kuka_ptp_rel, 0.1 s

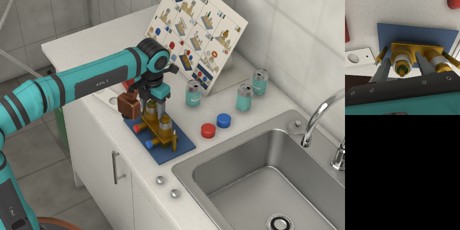R joints -29 -10 107 0 83 168, 488 237 80, 0 0 -100, 66 -76 0, 61. Camera 318 -1035 1335, 13 70 -71, 99 -17 2

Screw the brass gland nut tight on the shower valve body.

PTP_REL {A1 0.01, A2 0.03, A3 -0.02, A4 0.00, A5 0.04, A6 -5.72}
GRIP(68.2)
